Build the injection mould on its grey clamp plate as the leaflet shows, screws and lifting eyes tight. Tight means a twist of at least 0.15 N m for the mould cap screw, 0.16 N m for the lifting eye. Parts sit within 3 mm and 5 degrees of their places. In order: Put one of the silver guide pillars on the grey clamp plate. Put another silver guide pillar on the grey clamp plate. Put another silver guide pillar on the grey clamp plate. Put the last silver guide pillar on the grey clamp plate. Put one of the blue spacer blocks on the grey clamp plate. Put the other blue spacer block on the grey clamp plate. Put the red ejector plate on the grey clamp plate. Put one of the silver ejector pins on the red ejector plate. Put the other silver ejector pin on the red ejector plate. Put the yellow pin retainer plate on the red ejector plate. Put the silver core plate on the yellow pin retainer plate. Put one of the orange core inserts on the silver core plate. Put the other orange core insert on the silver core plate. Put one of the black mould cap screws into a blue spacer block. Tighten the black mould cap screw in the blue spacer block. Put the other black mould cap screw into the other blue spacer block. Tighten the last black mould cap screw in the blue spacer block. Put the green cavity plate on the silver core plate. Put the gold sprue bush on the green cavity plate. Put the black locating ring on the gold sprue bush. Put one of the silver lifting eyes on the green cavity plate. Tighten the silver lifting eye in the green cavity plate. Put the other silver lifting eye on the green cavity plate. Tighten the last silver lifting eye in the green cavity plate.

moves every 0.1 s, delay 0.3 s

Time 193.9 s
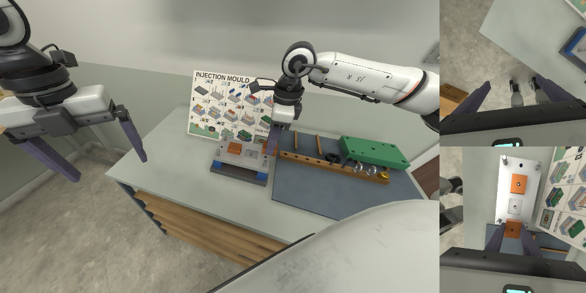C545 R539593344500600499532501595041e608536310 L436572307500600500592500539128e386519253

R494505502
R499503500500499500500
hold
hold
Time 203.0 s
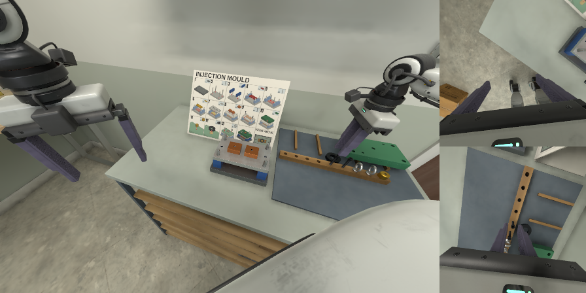C545 R607598344500600500522500598027e630540273 L436572307500600500592500539128e386519253

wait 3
R500507500
R500514500
R500516500
R500513500
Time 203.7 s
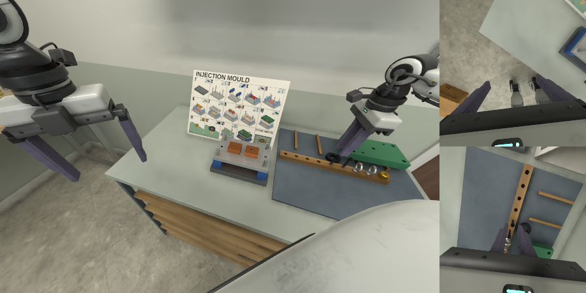C545 R608598344500600500522500598027e631540273 L436572307500600500592500539128e386519253

R500508500
hold
hold
R500499500500500500473
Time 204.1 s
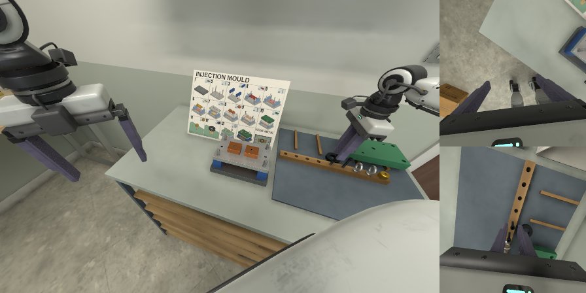C545 R608605344500600500522500598027e631540273 L436572307500600500592500539128e386519253

hold
R500500500
hold
hold
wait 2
